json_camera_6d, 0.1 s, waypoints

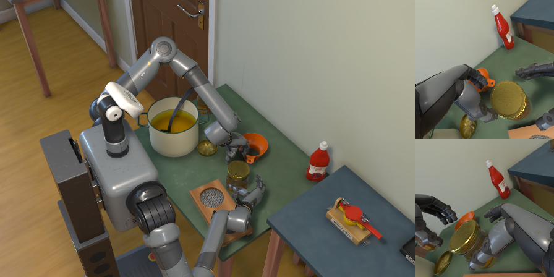R 146 175 1908, -33 -45 83, 94 -19 28, 96, tips 17 -13 122, 29 106 123, 6 107 124, -18 107 121. L 113 70 1921, -4 66 75, -77 46 -45, 66, tips 17 -4 124, 27 -84 125, 6 -89 125, -16 -89 121. Base. Camera 1644, 1 -66 -75
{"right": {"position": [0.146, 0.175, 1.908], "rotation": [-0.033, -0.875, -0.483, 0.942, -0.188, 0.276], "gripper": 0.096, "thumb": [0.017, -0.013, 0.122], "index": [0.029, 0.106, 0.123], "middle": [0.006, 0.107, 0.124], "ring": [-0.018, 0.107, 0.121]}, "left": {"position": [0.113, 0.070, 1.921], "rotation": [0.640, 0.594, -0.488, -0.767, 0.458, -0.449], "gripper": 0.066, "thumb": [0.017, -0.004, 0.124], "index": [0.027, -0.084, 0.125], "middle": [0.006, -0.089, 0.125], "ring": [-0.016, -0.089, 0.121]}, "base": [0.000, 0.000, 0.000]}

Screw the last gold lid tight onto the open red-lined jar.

{"right": {"position": [0.145, 0.175, 1.908], "rotation": [-0.029, -0.875, -0.484, 0.945, -0.182, 0.272], "gripper": 0.096, "thumb": [0.017, -0.013, 0.122], "index": [0.030, 0.108, 0.123], "middle": [0.006, 0.107, 0.124], "ring": [-0.019, 0.108, 0.120]}, "left": {"position": [0.100, 0.058, 1.939], "rotation": [0.757, 0.509, -0.409, -0.652, 0.552, -0.520], "gripper": 0.048, "thumb": [0.017, -0.014, 0.124], "index": [0.026, -0.077, 0.125], "middle": [0.006, -0.077, 0.125], "ring": [-0.015, -0.078, 0.121]}, "base": [0.000, 0.000, 0.000]}
